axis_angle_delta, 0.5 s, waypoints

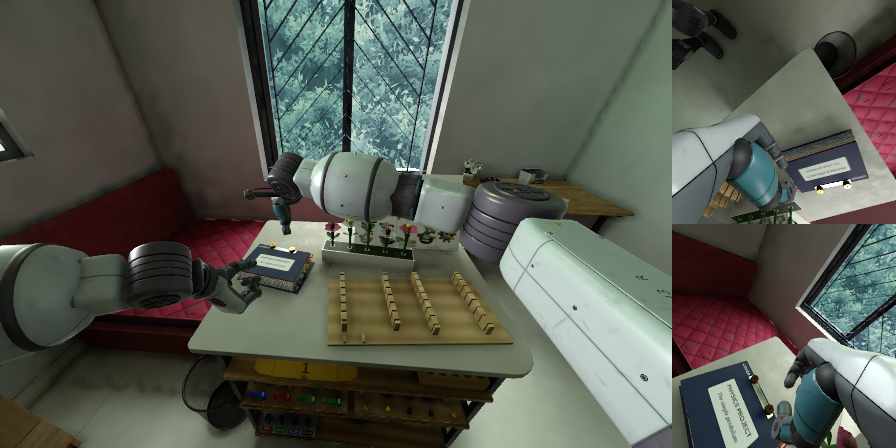R 866 167 166, 1 0 -100, 95 30 1, 12, tips 24 35 133, 26 81 135, 9 54 93. L 674 217 150, 94 -24 -25, 30 19 94, 11, tips 21 -36 153, 23 -81 155, 9 -54 93. Base. Head 0 32. Camera 241 0 572, 85 0 -53, 0 -100 0

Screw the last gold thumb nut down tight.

right position: -0.2 -0.4 0.6; rotation: 0.12 0.26 0.96 2.6; gripper: 1.3; thumb: 0.0 0.0 0.0; index: 0.0 0.0 0.0; middle: 0.0 0.0 0.0
left position: 0.1 0.0 -0.2; rotation: 0.26 0.61 -0.75 0.5; gripper: 1.2; thumb: 0.0 0.0 0.0; index: 0.0 0.0 0.0; middle: 0.0 0.0 0.0
base: 0.0 0.0 0.0
head: -0.1 0.2
